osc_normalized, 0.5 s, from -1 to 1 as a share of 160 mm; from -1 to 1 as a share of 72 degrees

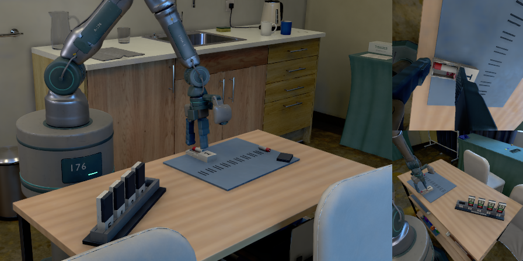R 312 397 51, 17 3 -98, 97 18 17, 56. Base. Camera 1773 -577 697, -80 51 -32, 53 84 2

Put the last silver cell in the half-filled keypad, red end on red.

[0.178, 0.502, 0.083, -0.003, 0.008, 0.006, -0.25, 0.000, 0.000, 0.000]
